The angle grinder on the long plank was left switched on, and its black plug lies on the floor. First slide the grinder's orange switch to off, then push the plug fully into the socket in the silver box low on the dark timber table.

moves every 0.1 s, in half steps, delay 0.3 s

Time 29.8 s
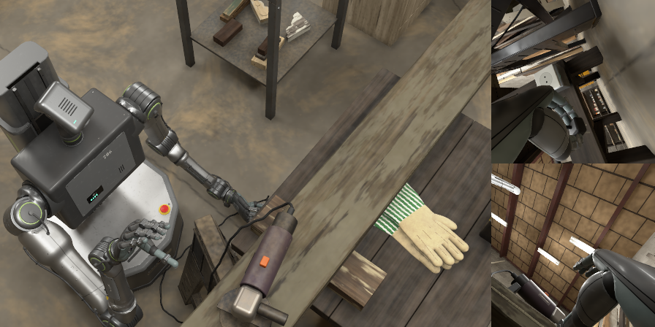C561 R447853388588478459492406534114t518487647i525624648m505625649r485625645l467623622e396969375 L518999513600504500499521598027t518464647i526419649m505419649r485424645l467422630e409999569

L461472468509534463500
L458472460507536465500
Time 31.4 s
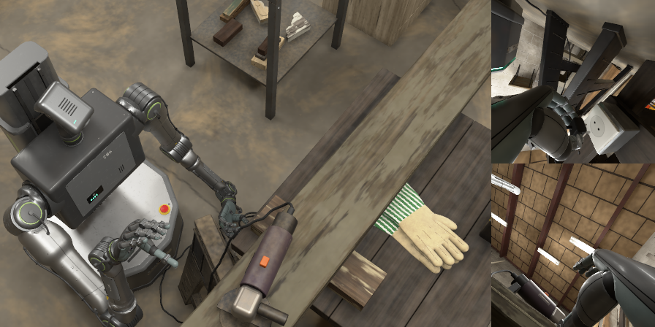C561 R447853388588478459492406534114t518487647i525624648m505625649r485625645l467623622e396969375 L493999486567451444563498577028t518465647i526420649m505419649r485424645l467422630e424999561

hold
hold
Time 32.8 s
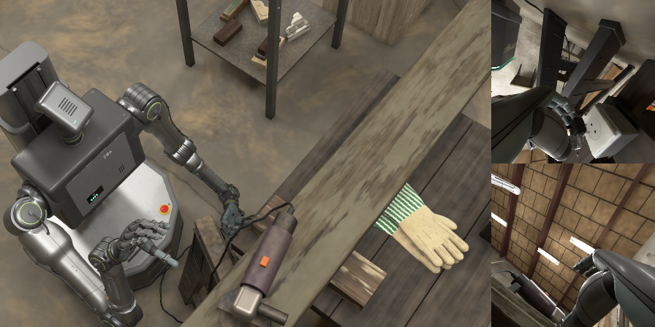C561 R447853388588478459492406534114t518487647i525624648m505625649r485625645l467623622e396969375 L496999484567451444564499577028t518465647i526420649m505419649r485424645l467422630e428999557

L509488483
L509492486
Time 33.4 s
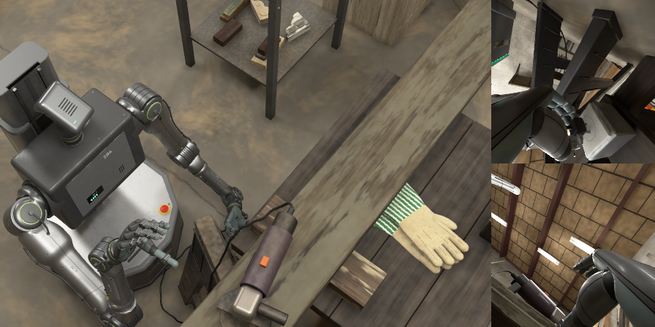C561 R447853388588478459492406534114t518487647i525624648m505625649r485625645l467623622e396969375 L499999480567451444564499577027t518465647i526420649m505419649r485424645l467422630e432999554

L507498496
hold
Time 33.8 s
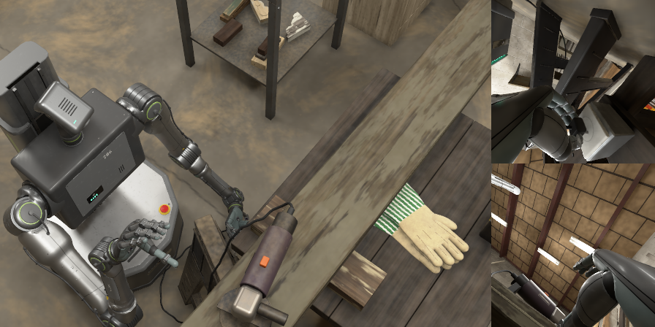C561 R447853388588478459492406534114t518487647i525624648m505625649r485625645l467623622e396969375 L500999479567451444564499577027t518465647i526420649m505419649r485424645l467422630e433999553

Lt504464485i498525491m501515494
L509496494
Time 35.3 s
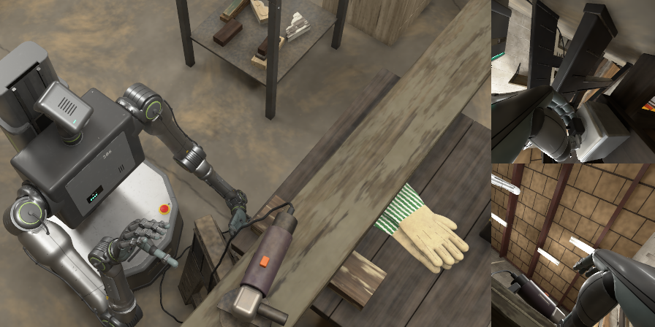C561 R446853388588478459492406534114t518487647i525624648m505625649r485625645l467623622e396969375 L503999477566451443565500576027t515464646i523419649m504418649r485424645l467422630e439999548

L506494494
L500494500
L494494503
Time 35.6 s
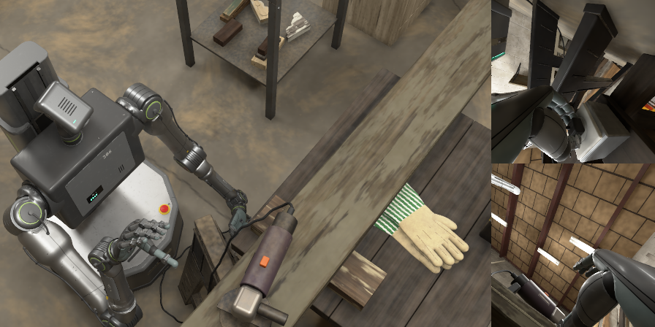C561 R446853388588478459492406534114t518487647i525624648m505625649r485625645l467623622e396969375 L503999477566451443565500576027t515464646i523419649m504418649r485424645l467422630e439999548

R497498500 L494494503
hold
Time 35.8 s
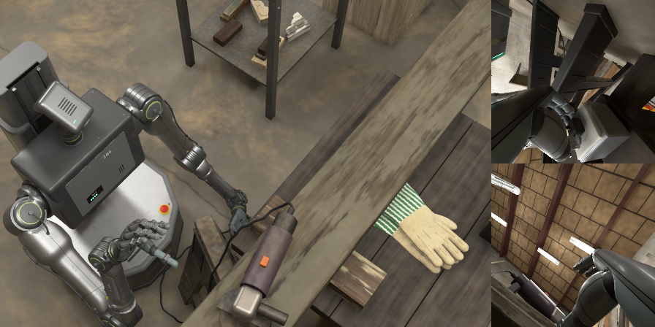C561 R446853388588478459492406534114t518487647i525624648m505625649r485625645l467623622e396969375 L503999477566451443565500576027t515464646i523419649m505418649r485424645l467422630e438999549

Lt505461482i500525492
hold
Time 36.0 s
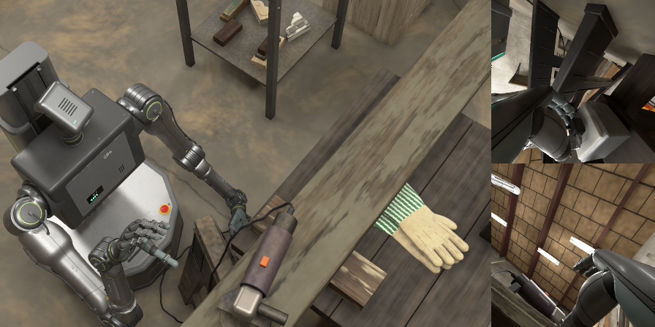C561 R447853388588478459492406534114t518487647i525624648m505625649r485625645l467623622e396969375 L503999477566451443565500576027t517464647i524419649m505418649r485424645l467422630e437999550

Lt504462483i499524492m500513496
hold
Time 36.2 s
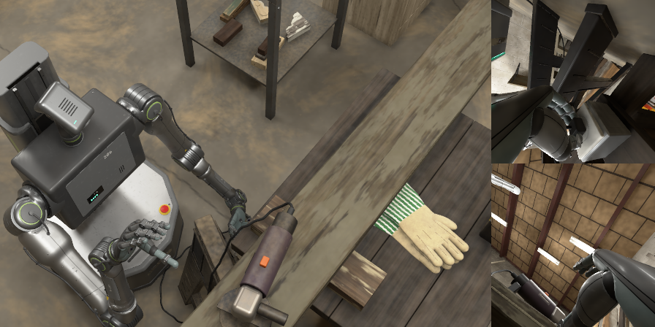C561 R447853388588478459492406534114t518487647i525624648m505625649r485625645l467623622e396969375 L502999478566451444564499576027t518464647i525419649m505418649r485424645l467422630e436999551

Lt501480494i499512497m500506498
L500498500t501500500i501500500m500500499
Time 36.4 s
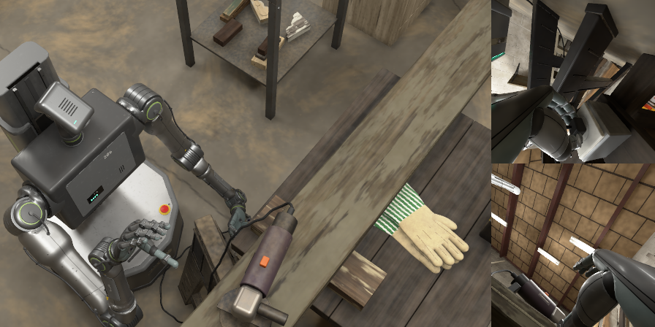C561 R447853388588478459492406534114t518487647i525624648m505625649r485625645l467623622e396969375 L502999478567451444564499577027t518464647i525419649m506418649r485424645l467422630e436999551

Lt500501500m500499500r500499500l500499500
Li500499500
L496498504t500500499m500499500r500498500l500498500
L487496510i500499500r500498500l500498500
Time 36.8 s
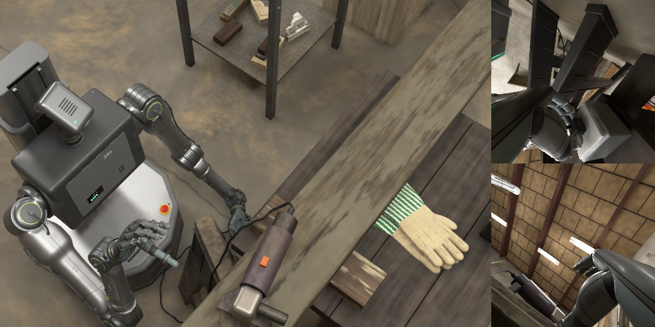C561 R447853388588478459492406534114t518487647i525624648m505625649r485625645l467623622e396969375 L502999478567451444564499577029t518465647i525418649m506418649r485424645l467422630e436999551

L473496521t500504500i500496500m500495500r500494500l500494500
L456498535t500512501i500491500m500492500r500488500l500488500
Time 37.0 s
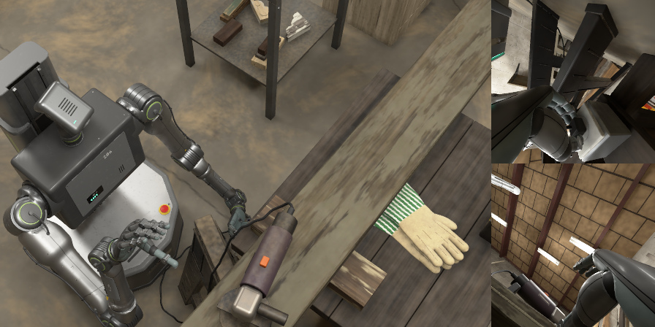C561 R446853388588478459492406534114t518487647i525624648m505625649r485625645l467623622e396969375 L502999478567451444564499577031t518466647i526417649m506417649r485424645l467421630e436999551

L440494550t500515501i500490500m499490500r500486500l500486500
L429486564t500511501i500494500m499494500
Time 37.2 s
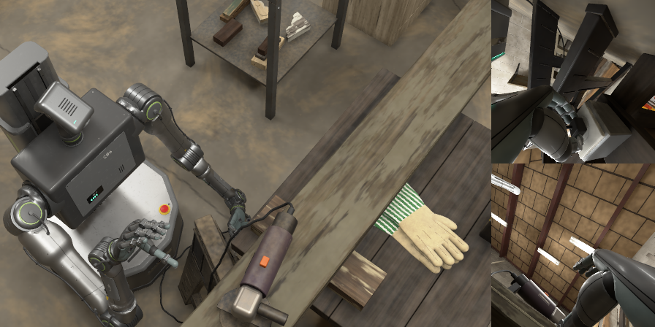C561 R446853388588478459492406534114t518487647i525624648m505625649r485625645l467623622e396969375 L502999478567451444564499577033t518467647i525416649m506416649r485423645l467420630e435999551

L421474574t500505501i500499500m499498500
L417464581m500502500
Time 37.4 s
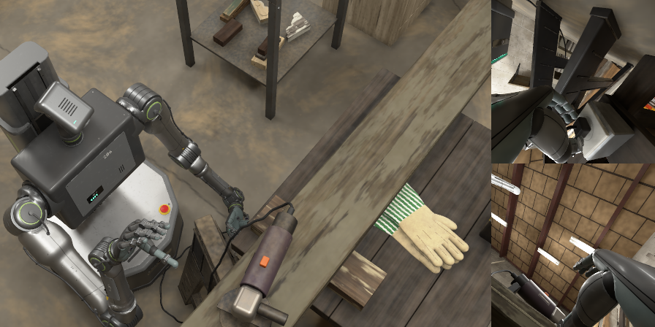C561 R447853388588478459492406534114t518487647i525624648m505625649r485625645l467623622e396969375 L499999480567451444564499577040t518470647i525413649m506412649r485417645l467414630e432999554

L421462577
L436466566t500499500
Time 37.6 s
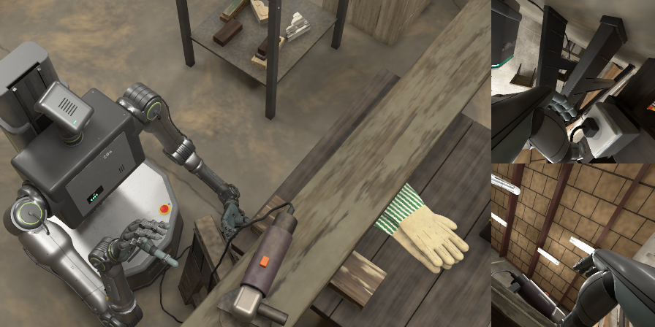C561 R447853388588478459492406534114t518487647i525624648m505625649r485625645l467623622e396969375 L494999485567451444564499577056t518480648i525407649m505406649r485408645l467406630e425999560

L457476545
L477486525
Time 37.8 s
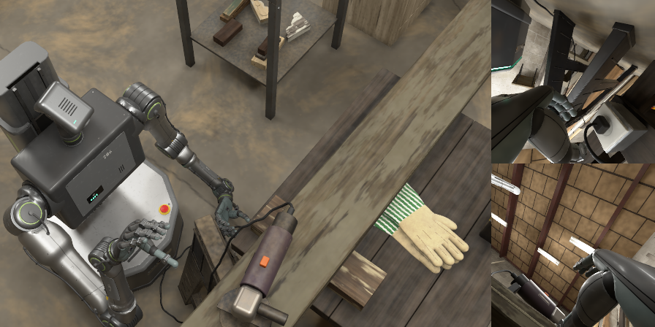C561 R447853388588478459492406534114t518487647i525624648m505625649r485625645l467623622e396969375 L487999491567451444564499577057t518481648i525407649m505406649r485407645l467405630e417999567

hold
hold
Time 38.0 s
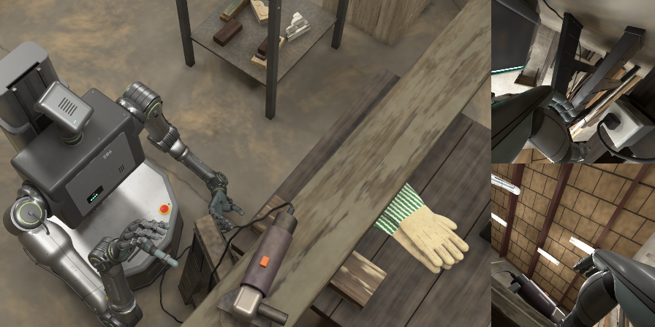C561 R446853388588478459492406534114t518487647i525624648m505625649r485625645l467623622e396969375 L482999497567452444564499577056t518481648i525407649m505408649r485407645l467405630e409999574

hold
hold
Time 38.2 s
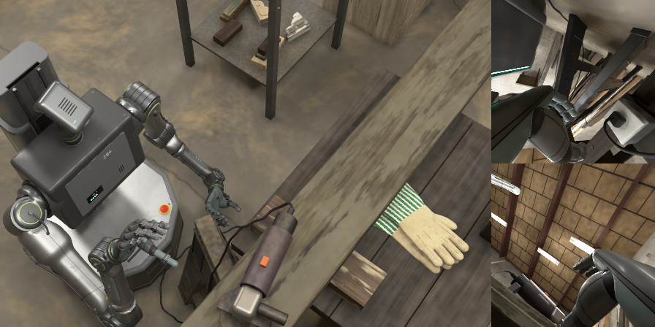C561 R446853388588478459492406534114t518487647i525624648m505625649r485625645l467623622e396969375 L479999500567452444564499577055t518481648i525407649m505408649r485407645l467405630e406999577

hold
hold
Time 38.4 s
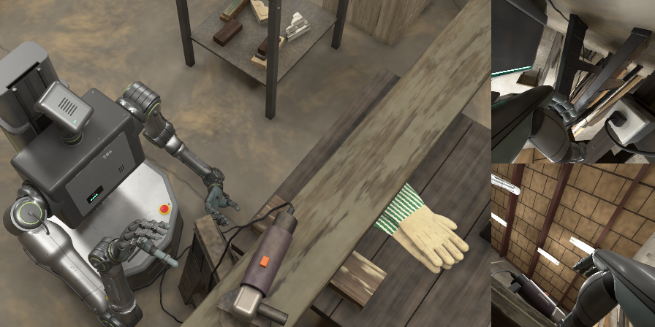C561 R447853388588478459492406534114t518487647i525624648m505625649r485625645l467623622e396969375 L479999500567451444564499577055t518481648i525407649m505408649r485407645l467405630e406999577

hold
hold
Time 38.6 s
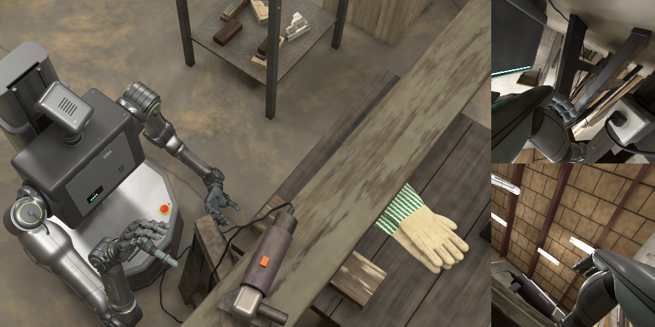C561 R447853388588478459492406534114t518487647i525624648m505625649r485625645l467623622e396969375 L479999500567451444564499577055t518481648i525407649m505408649r485407645l467405630e406999577

hold
hold
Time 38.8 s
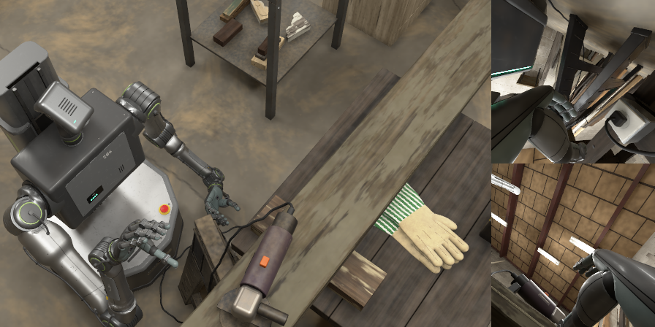C561 R447853388588478459492406534114t518487647i525624648m505625649r485625645l467623622e396969375 L479999500567451444564499577055t518481648i525407649m505408649r485407645l467405630e406999577

hold
hold
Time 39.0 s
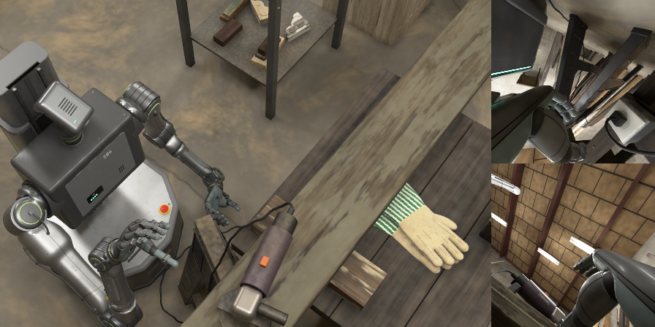C561 R447853388588478459492406534114t518487647i525624648m505625649r485625645l467623622e396969375 L479999500567451444564499577055t518481648i525407649m505408649r485407645l467405630e406999577

done
